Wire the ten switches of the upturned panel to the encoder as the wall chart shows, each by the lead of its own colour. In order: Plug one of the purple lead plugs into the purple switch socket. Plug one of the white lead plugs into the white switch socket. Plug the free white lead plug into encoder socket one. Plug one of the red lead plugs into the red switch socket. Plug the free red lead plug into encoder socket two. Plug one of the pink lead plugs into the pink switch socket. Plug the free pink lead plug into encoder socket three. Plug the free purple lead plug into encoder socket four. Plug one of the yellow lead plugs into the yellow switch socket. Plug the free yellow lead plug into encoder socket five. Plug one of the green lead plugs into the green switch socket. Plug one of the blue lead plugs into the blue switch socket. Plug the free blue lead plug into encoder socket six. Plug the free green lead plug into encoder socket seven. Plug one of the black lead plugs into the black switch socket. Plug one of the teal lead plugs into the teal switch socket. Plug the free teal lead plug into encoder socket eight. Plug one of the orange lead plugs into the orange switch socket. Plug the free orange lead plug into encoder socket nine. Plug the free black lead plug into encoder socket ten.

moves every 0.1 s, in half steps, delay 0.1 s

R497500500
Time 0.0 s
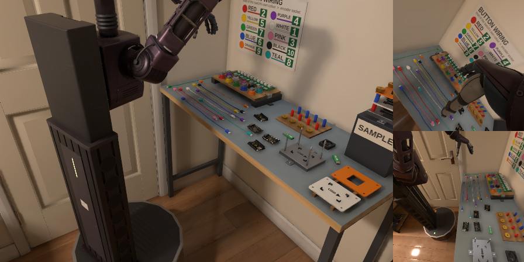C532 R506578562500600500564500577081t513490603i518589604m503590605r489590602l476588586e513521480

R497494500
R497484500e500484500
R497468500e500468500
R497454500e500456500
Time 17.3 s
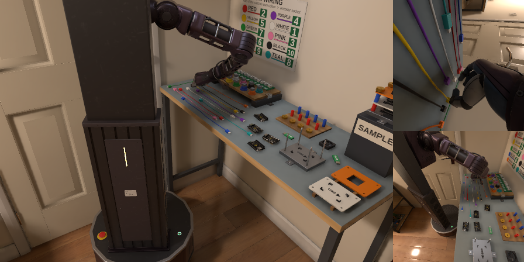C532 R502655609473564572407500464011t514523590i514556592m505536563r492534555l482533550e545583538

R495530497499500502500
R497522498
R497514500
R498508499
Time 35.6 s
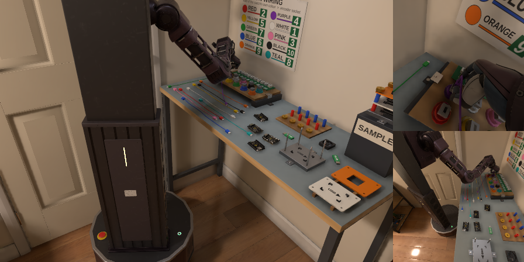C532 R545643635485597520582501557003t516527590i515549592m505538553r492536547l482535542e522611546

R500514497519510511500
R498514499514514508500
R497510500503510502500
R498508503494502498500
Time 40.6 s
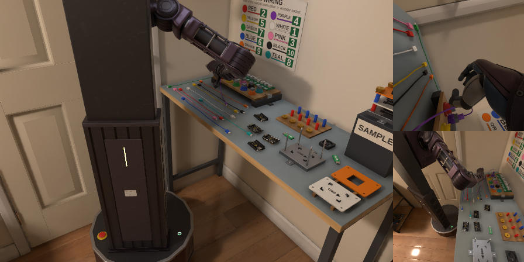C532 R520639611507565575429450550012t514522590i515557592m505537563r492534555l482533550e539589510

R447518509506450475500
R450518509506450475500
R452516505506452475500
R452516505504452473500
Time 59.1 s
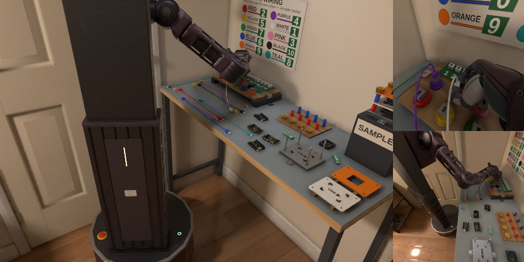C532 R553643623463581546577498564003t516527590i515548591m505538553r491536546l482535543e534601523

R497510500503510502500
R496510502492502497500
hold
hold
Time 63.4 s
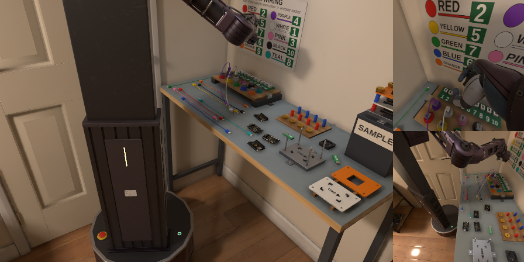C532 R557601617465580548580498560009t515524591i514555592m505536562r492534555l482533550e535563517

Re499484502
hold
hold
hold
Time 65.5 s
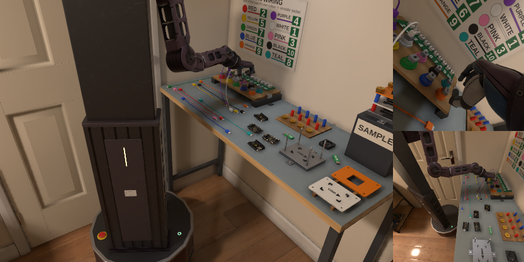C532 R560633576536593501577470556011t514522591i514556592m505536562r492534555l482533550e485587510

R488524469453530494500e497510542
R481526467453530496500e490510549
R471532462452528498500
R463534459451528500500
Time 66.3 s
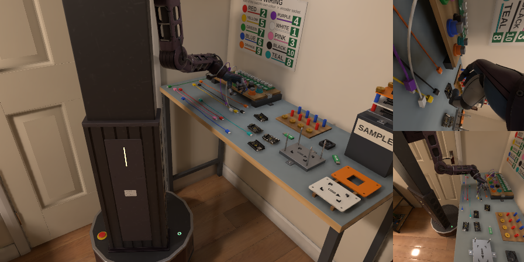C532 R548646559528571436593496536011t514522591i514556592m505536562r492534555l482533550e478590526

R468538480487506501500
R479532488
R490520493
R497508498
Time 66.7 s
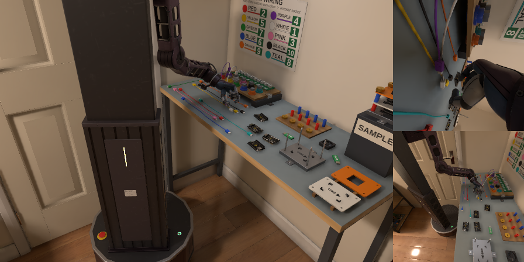C532 R541653553524563427595500532011t514522591i514556592m505536562r492534555l482533550e476591529

hold
hold
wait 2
R497510500501500506500
R496522502499500512500
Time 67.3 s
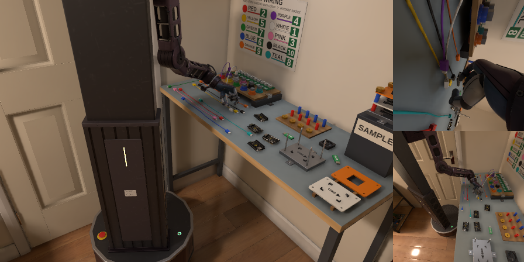C532 R541655553524564427595500531011t514522591i514556592m505536562r492534555l482533550e476591529

R499526502
R499522502
R494512501
R487504501
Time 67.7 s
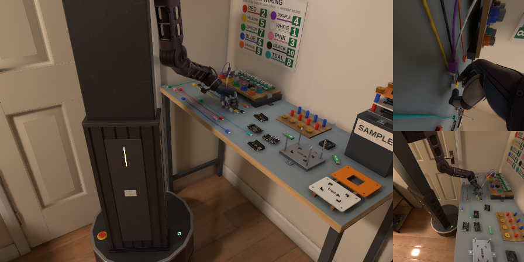C532 R541659553521564426595505531011t514522591i514556592m505536562r492534555l482533550e478591531

R484500498
R482500497
R486500500
R488502499
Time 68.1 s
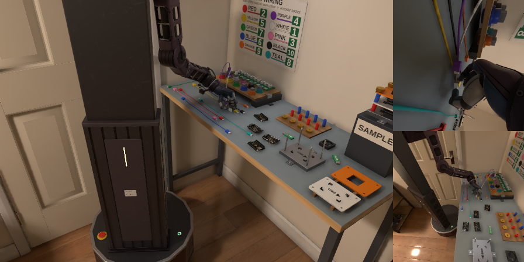C532 R538660553521565427595505532011t514522591i514556592m505536562r492534555l482533550e476591531

R496504499
R498506499
hold
R499502502
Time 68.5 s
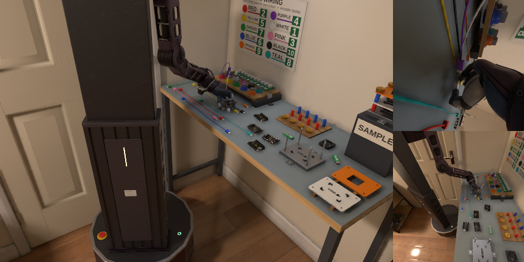C532 R537661553521565426595505531011t514522591i514556592m505536562r492534555l482533550e476591531

hold
Rt500505500i501495500
hold
Ri501495500
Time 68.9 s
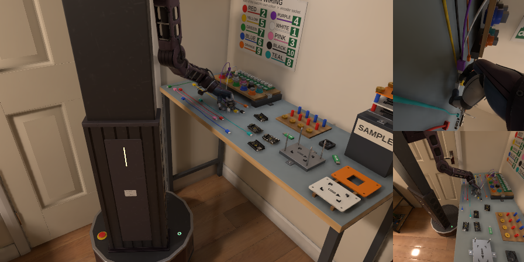C532 R537661553521565427595505531010t514523591i515555592m505536562r492534555l482533550e476591531

Ri500494500
Ri500498500
Rt500501498i500495497
Rt501510494i502489493m500500498r500500498l500500498
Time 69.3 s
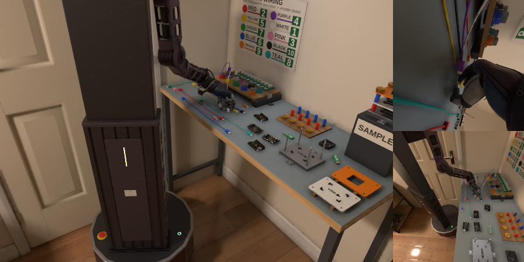C532 R537661553521565427595505531004t514526591i515550593m505536562r492534555l482533550e476591531

Rt502517490i504483489m500500497
Rt503518490i504484490r500500498
Rm500500497r500500498l500500498
Ri504484490m500500497r500500498
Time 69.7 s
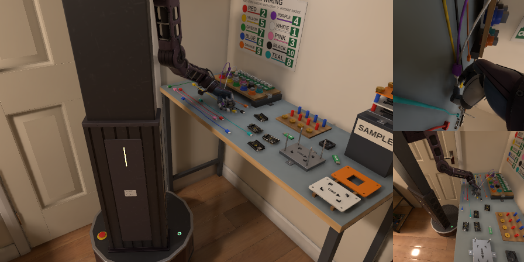C532 R537661553521565427595505531003t514527590i515548591m505536560r492534553l482533548e476591531

Rt502519489i504483489r500500498l501500498
Rm500500497r500500498l501501498
R500498500
R502484504505498503500t502520488m500500497r500500498l500500498
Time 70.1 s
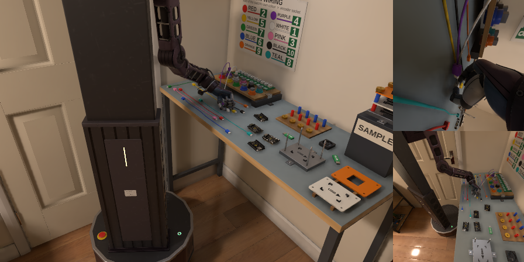C532 R537661553521565427595505531003t515527591i515548591m506536557r492534551l483533546e476591531

R506464512511496505500e498500469
R514448525520496509500i504482488m500501498r500501498l500500498e501500464
R524440542529494511500
R536432560538492515500e521498481
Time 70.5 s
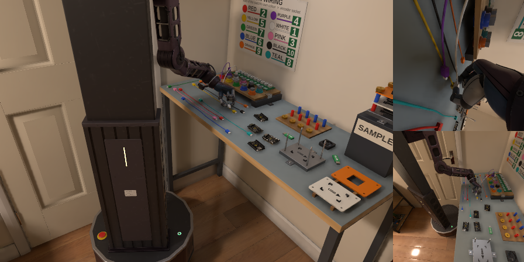C532 R539655556520571432594507534003t515527591i515548591m506537554r492534549l482534544e476591526

R543426577546490518500e539496491
R543426592549490520500r499501499l500501500e545496505
R536432599551490519500
R512442604552490513500
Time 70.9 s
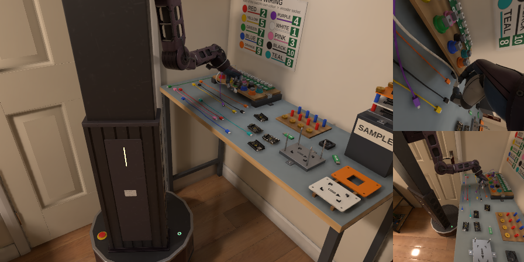C532 R547642571513589457591506542003t515527591i516548592m506537553r492535548l482534543e482590525

R493452607554492511500e517498517
R491456606553492515500e545492505
R506454602552492520500e567486506
R524448601550492526500e570482525
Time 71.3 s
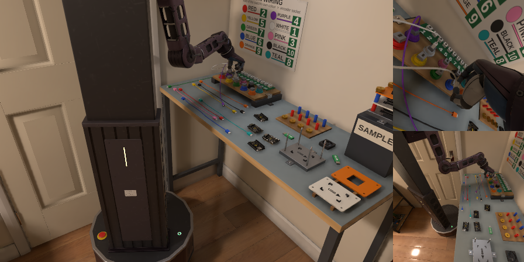C532 R548631594506600493588499548003t515527591i516548592m506537553r491536547l482535543e488589528

R538444603549492527500
R545440606546492528500
R546444601543494526500
R542452589540494523500
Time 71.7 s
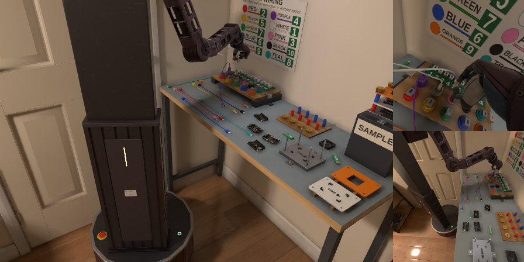C532 R554620615487596526585497553003t514527591i516547592m506537553r491536547l482535543e501585536

R537460580537496521500
R530470568531496519500
R524482556524498515500
R515496545516498509500
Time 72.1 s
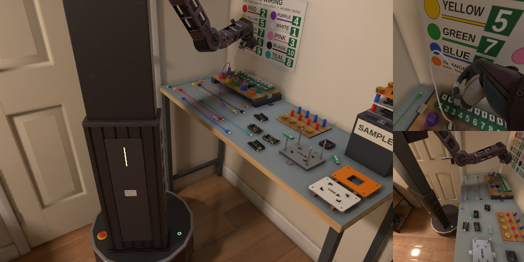C532 R561611633472583548583497555003t514527591i516547592m506537553r491536547l482535543e511579548

R506506536509500504500
R499506522503500502500
hold
hold
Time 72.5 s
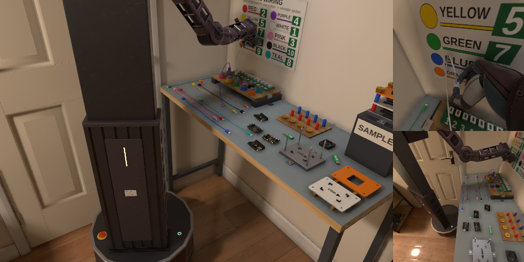C532 R563611641467578554583496556003t514527591i516548592m506537553r491536547l482535543e513575554

hold
hold
R498500499
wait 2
R497498498
hold
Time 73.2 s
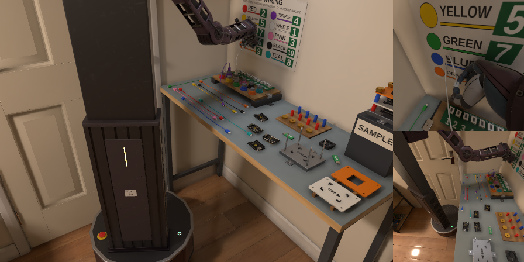C532 R563612641467578554583497556003t514527591i515548592m506537553r491536547l482535543e513575555

hold
R498500499
R498502499
R498512499e502512501
R498526499e502528501
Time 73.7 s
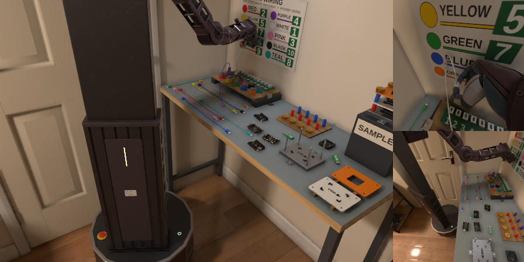C532 R563612641467578554583497556003t514527591i515548592m506537553r491536547l482535543e513575554

R498542499e502542501
R497552500e500544503
R497552500e500544503
R497550500e500544503
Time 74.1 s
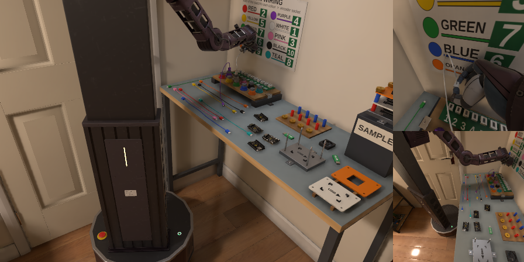C532 R563620641467578553583497556003t514527591i515548592m506537553r491536547l482535543e513583555

R498544499e502544501
R498544499e502544501
R498542499e502544501
R498542499e500544500
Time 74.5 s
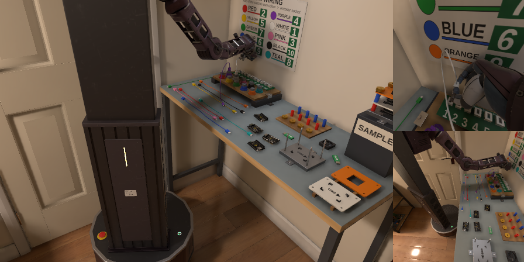C532 R563630641467578554583497556003t514527591i515548592m506537553r491536547l482535543e513592555

R498544499e500544500
R497542500e501544498
R496534499e501546498
R498518499e501534498
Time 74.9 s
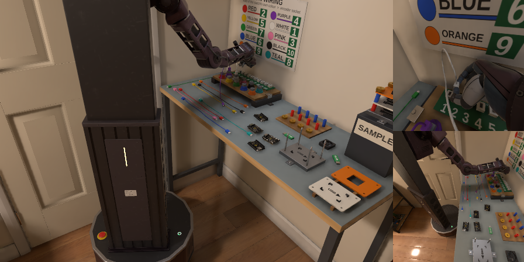C532 R563639641467578554583497556003t514527591i515548592m506537553r491536547l482535543e513601555

Re501514498
hold
hold
hold
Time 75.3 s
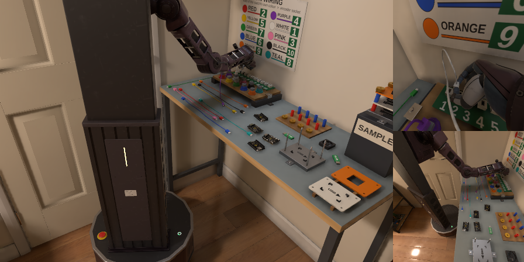C532 R564641641467578554583497556003t514527591i515548592m506537553r491536547l482535543e513605554

hold
R496506502502504501500
R494510505500506503500
R490508510500506503500
R487502515500504503500
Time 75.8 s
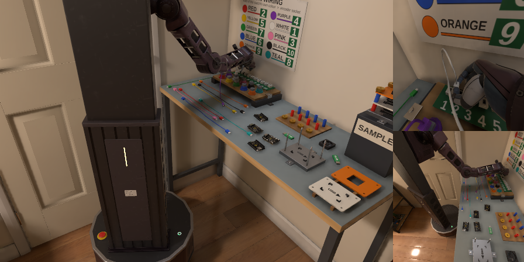C532 R563643641468577555584497554003t514527591i515548592m506537553r491536547l482535543e512606555

R488500514
R490500510
hold
hold
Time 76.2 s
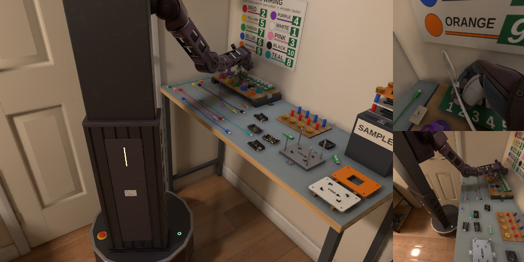C532 R561643644468577555585498552003t514527591i515548592m506537553r491536547l482535543e511606557

hold
R497498500501500496500
R497498500503502492500
R496500499
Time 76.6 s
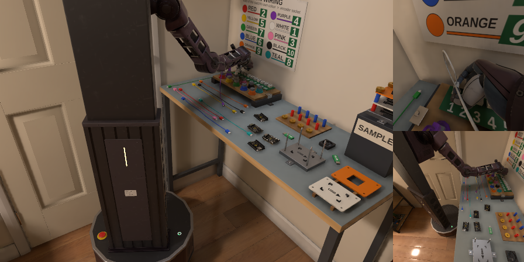C532 R561643644469577555585497552003t514527591i515548592m506537553r491536547l482535543e511606557

R496502499501500498500
R498504499500498500500t504520488
R500506500498496499500
R499506502498492499500
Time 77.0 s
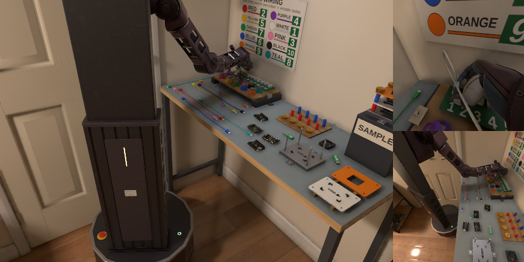C532 R561644644470577556585495552003t515527591i516548592m506537553r491536547l482535543e510606557

R496506502497488498500
R496506502495486497500
R496506502495488497500
R496506502494494498500
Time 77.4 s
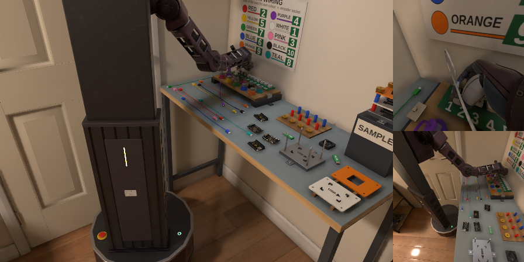C532 R561644644467579552581494559003t516526591i516547592m506537553r491536547l482535543e513604557

R496506502496500499500
hold
R496506502498502499500
hold
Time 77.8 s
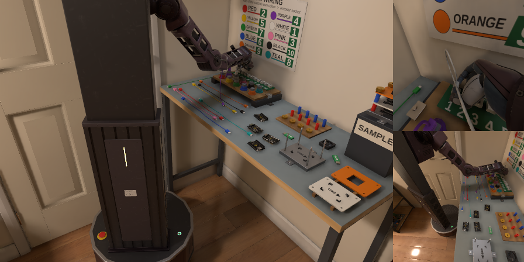C532 R561644644468580550580495560003t516526591i516547592m506537553r491536547l482535543e513604558

hold
hold
R496508499503502502500
hold
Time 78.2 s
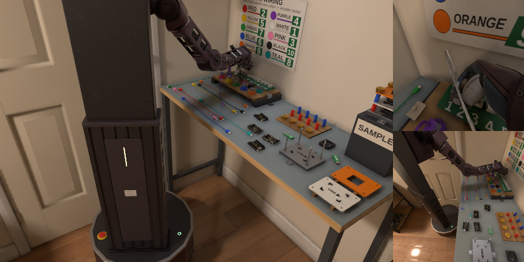C532 R561644644468580550580495559003t516526591i516547592m506537553r491536547l482535543e513604558

R496508502498500499500
R495508504490496493500
R495508504489492492500
R495508504492490494500t501520489
